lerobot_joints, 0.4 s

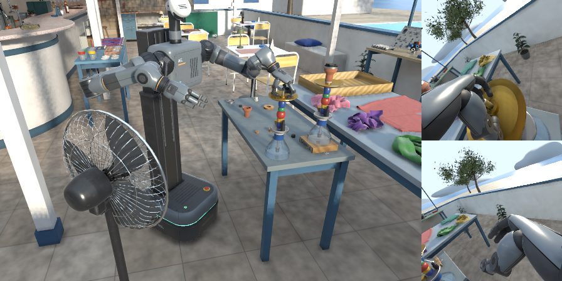R joints -40 70 51 132 95 -45 61, 476 -373 1110, 34 74 -58, 91 -42 -1, 46, tips 17 15 123, 26 78 125, 6 78 124, -13 40 67. L joints 56 36 -43 103 32 -94 60, 648 79 1023, 5 2 -100, -100 -6 -5, 27, tips 17 -16 108, 26 -74 109, 6 -44 78, -13 -40 66. Torso joints 621. Base. Camera 1142 -1258 1492, -51 73 -45, 83 56 -1
{"right_j1.pos": -39.8, "right_j2.pos": 70.3, "right_j3.pos": 51.0, "right_j4.pos": 132.3, "right_j5.pos": 95.3, "right_j6.pos": -45.1, "right_j7.pos": 60.9, "right_grip.pos": 48, "right_thumb_x.pos": 16.7, "right_thumb_y.pos": 15.1, "right_thumb_z.pos": 123.4, "right_index_x.pos": 26.3, "right_index_y.pos": 77.8, "right_index_z.pos": 124.9, "right_middle_x.pos": 5.6, "right_middle_y.pos": 78.1, "right_middle_z.pos": 124.3, "right_ring_x.pos": -13.1, "right_ring_y.pos": 40.2, "right_ring_z.pos": 66.9, "left_j1.pos": 56.4, "left_j2.pos": 36.0, "left_j3.pos": -42.8, "left_j4.pos": 102.9, "left_j5.pos": 32.2, "left_j6.pos": -93.8, "left_j7.pos": 59.8, "left_grip.pos": 28, "left_thumb_x.pos": 17.1, "left_thumb_y.pos": -15.5, "left_thumb_z.pos": 107.7, "left_index_x.pos": 26.4, "left_index_y.pos": -73.8, "left_index_z.pos": 108.8, "left_middle_x.pos": 5.6, "left_middle_y.pos": -44.2, "left_middle_z.pos": 78.2, "left_ring_x.pos": -13.1, "left_ring_y.pos": -40.1, "left_ring_z.pos": 66.4, "t1.pos": 621.3, "forward.pos": 0.0, "left.pos": 0.0, "turn_left.pos": 0.0}

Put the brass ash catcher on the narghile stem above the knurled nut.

{"right_j1.pos": -39.8, "right_j2.pos": 70.2, "right_j3.pos": 51.2, "right_j4.pos": 132.5, "right_j5.pos": 95.3, "right_j6.pos": -45.2, "right_j7.pos": 61.0, "right_grip.pos": 49, "right_thumb_x.pos": 17.0, "right_thumb_y.pos": 14.6, "right_thumb_z.pos": 123.5, "right_index_x.pos": 25.9, "right_index_y.pos": 78.4, "right_index_z.pos": 124.2, "right_middle_x.pos": 5.6, "right_middle_y.pos": 78.2, "right_middle_z.pos": 124.2, "right_ring_x.pos": -13.3, "right_ring_y.pos": 40.6, "right_ring_z.pos": 67.0, "left_j1.pos": 57.6, "left_j2.pos": 37.4, "left_j3.pos": -39.8, "left_j4.pos": 105.3, "left_j5.pos": 34.8, "left_j6.pos": -97.1, "left_j7.pos": 58.3, "left_grip.pos": 26, "left_thumb_x.pos": 16.8, "left_thumb_y.pos": -18.7, "left_thumb_z.pos": 107.7, "left_index_x.pos": 26.8, "left_index_y.pos": -73.9, "left_index_z.pos": 108.8, "left_middle_x.pos": 5.6, "left_middle_y.pos": -43.7, "left_middle_z.pos": 75.9, "left_ring_x.pos": -13.3, "left_ring_y.pos": -40.2, "left_ring_z.pos": 66.6, "t1.pos": 621.3, "forward.pos": 0.0, "left.pos": 0.0, "turn_left.pos": 0.0}
